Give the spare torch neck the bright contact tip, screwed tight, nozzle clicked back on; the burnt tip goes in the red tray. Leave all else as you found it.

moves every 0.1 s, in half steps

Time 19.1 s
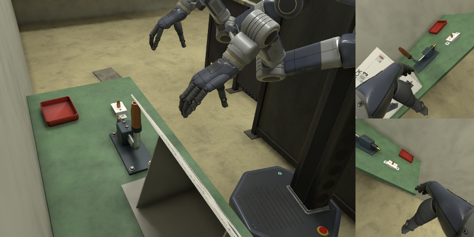C535 R494614528500600500404500473096t515488623i521606624m504606625r487607622l472604602e556614580 L520612421500600500596500527096t515512623i521394624m504394625r487393622l472396602e578607476

R502498498 L502500498
hold
Li501500500r500511501l500502501
Li502500500m501500500r500542494l502524507
Li502500500m502500500r502563467l506554496
Lr503550448l507561468
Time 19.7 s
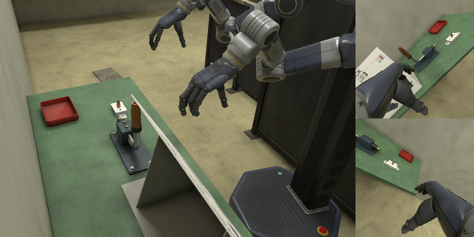C535 R494614528500600500404500473096t515488623i521606624m504606625r487607622l472604602e556614579 L520612421500600500596500527096t515512623i523395624m505394625r488438613l474424609e578607476

Ll505538455
Ll501511465
Ll500500486
Lr500499495l501500495
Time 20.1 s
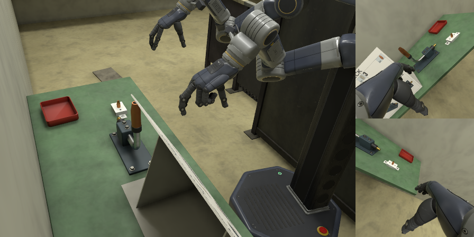C535 R494614528500600500404500473096t515488623i521606624m504606625r487607622l472604602e556614579 L520612421500600500596500527096t515512623i523394624m506394625r490460571l478462564e578607476

Rm500498500 Ll501499497
Ri498500500m500481499r500489501l500498501 Lr500500498l501500498
Ri496500500m500456485r500458494l502476507 Lr500500499l500499499
Ri495500500m502445462r502437467l506446496
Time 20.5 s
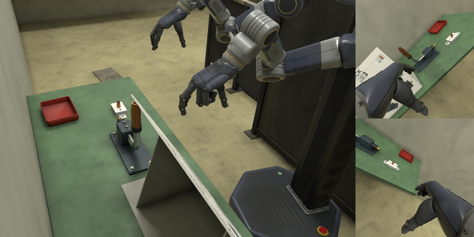C535 R494614528500600500404500473091t515488623i519605624m504583622r487589622l472597606e556614579 L520612421500600500596500527096t515512623i523394624m506394625r490460567l479462560e578607476

Rm502460457r503450448l507439468
Ri498500500m502483469l505462455
Rl501489465
Rm500499494l500500486
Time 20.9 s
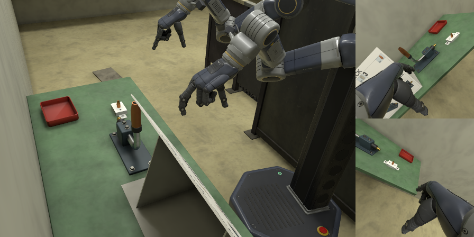C535 R494614528500600500404500473071t515488623i516605624m506544580r490540572l479537570e556614579 L520612421500600500596500527096t515512623i523394624m506394625r490460566l479461560e578607476

Rt500501500i500499500m500500496r500501495l500501494 Lt500499500i501502501m500501500
R506496499496498499500t500509501i500491501 L502496511500496500500t500491501i500512501m500509500
R510494500490496496500t500513501i500488501 L500494528500490500500t500488501i500514501m500512500
R518492501483494493500t500515501i500485501 L497492554500480502500t500486501i500511500m500512500
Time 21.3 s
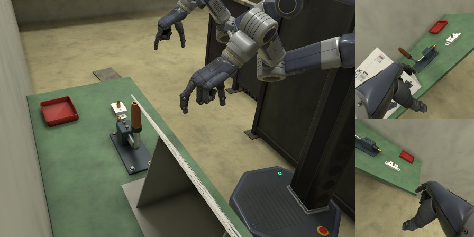C535 R494613527501600498404500472063t515493624i516599625m506544575r490540567l478539560e557615580 L520612423500600500596500529091t515507624i523403626m506399625r490460566l479461560e579607478

R522488501477492490500t500513500i500486500 L494490576500472500500t500489500i500510499m500512500
R526486500472488487500t500513500i500487500 L492486588500468500500t500491500i500511500m500512500
R526486500470488487500t500514500i500488500 L491488592500466500500t500489500i500512500m500512500e540496543
R526486500470488487500t500512500i500488500 L491488594500466500500t500488500i500512500m500512500e536492540
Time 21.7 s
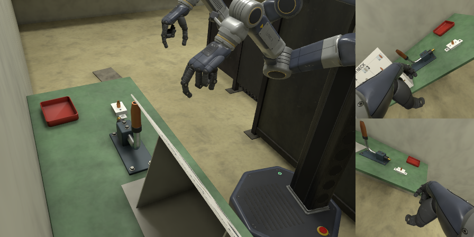C535 R500611527511597477407502464034t515513624i516579625m506544575r490540566l478539560e560618580 L518609443500600500586500551058t515491624i523419625m506417625r490460566l479461560e588608488

R527486498470488487500t500510500i500488500 L491486594502466502500t500489500i500505500m500511500e527486533
R527486498470488487500t500509500i500493500 L493488592502466502500t500492500i500505500m500505500e520482527
R527486498470488487500t500508500i500496500 L494490590500466500500t500498500m500504500
R527486498470488487500t500503500i499497500 L493490580500470500500t500497500
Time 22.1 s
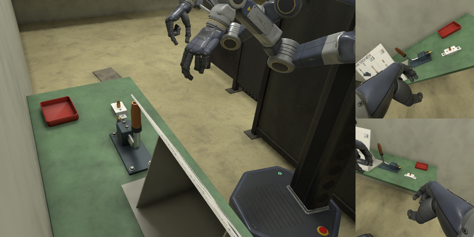C535 R506608526524587457411502455016t515525624i516569625m506544574r490540566l478539560e563622579 L515607463500600500570501572038t515480625i523427625m506427625r490460566l479461560e593605494

R526488500472488487500t500499500i500499500 L494490566502474500500t500493499i500504500m500505499r500500499l500500499
R522490500474490488500t501508498i501490498m500500498r500500498l500501499 L496492550502480500500t500499500i500501500m500501500r500501500
R519492497478492488500t500501500i500499500m500500499r500500499 L499494534500486500500
R517494497483494491500t500508498i500492498m500500499r500500499e508506501 L501496518t500502500
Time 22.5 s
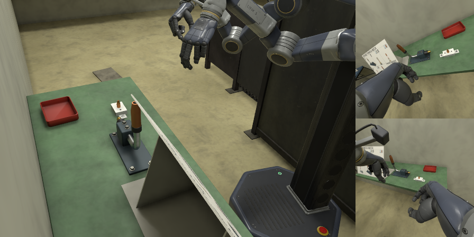C535 R511605526535574443414501448008t516530624i516563625m506544573r490540565l478539559e566625577 L513606475500600499557501582034t515478624i523429625m506429625r490460566l479461559e593600497

R512494498488496496500t499498501i499504501m500500501r500500501l501500501e509502507 L501498504502498500500l500500501
R508496499492498497500e505500507 Lr500499500
L502498498
R502498498
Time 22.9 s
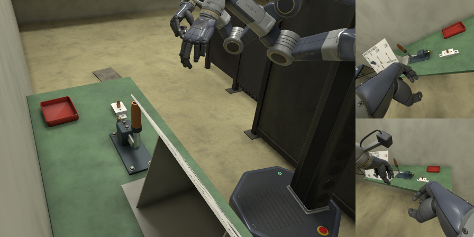C535 R512604526539570439416500446011t515528624i515566625m506544574r490540566l479539560e567625578 L513605476500600500557500582034t515478624i523429625m506429625r490460566l479461560e593600497

Rt500499500
hold
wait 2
R505498497 L505500497
hold
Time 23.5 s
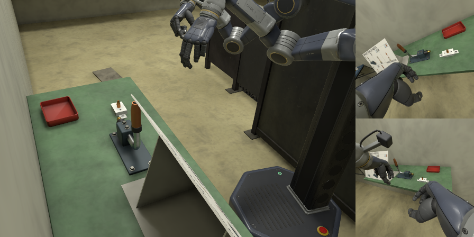C535 R513604526539570439415500447012t515527624i515566625m506544574r490540566l479539560e567625578 L513605476500600500557500582034t515478624i523429625m506429625r490460566l479461560e593600497

R505498497
hold
hold
R502496498 L502496498
R502486498e500486500 L502486498e502484502
